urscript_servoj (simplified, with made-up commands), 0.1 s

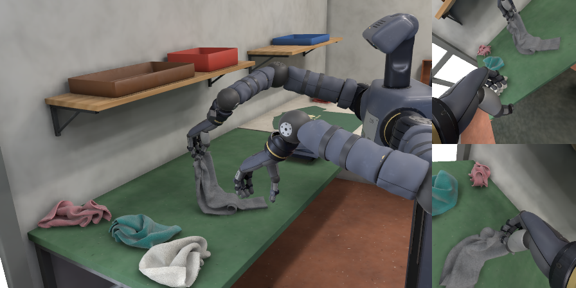R joints 107 16 -105 80 71 -77 84, 651 -51 169, 0 0 -100, 96 -28 0, 0, tips 14 46 121, 22 57 126, 3 58 125, -13 51 122, -28 53 109. L joints 100 80 -84 121 96 -66 7, 459 289 193, 0 0 -100, -82 58 0, 52, tips 15 -13 124, 21 -80 125, 4 -80 125, -13 -81 122, -27 -83 109. Torso joints 606. Base. Camera 479 1228 647, 9 -94 -32, -100 -7 -5
right: servoj([1.8686, 0.2794, -1.8253, 1.3945, 1.2423, -1.3448, 1.4580])
right: rq_move(255)
right: set_thumb([0.014, 0.046, 0.121])
right: set_index([0.022, 0.057, 0.126])
right: set_middle([0.003, 0.058, 0.125])
right: set_ring([-0.013, 0.051, 0.122])
right: set_little([-0.028, 0.053, 0.109])
left: servoj([1.7479, 1.4032, -1.4733, 2.1076, 1.6673, -1.1439, 0.1162])
left: rq_move(118)
left: set_thumb([0.015, -0.013, 0.124])
left: set_index([0.021, -0.080, 0.125])
left: set_middle([0.004, -0.080, 0.125])
left: set_ring([-0.013, -0.081, 0.122])
left: set_little([-0.027, -0.083, 0.109])
set_torso([0.606])
set_base([0.000, 0.000, 0.0000])

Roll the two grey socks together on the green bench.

right: servoj([1.9058, 0.3044, -1.7939, 1.4489, 1.2659, -1.3745, 1.4357])
right: set_thumb([0.021, 0.079, 0.100])
right: set_index([0.019, 0.031, 0.113])
right: set_middle([0.004, 0.046, 0.119])
right: set_ring([-0.012, 0.052, 0.121])
right: set_little([-0.027, 0.053, 0.109])
left: rq_move(117)
left: set_thumb([0.015, -0.014, 0.124])
left: set_middle([0.004, -0.079, 0.125])
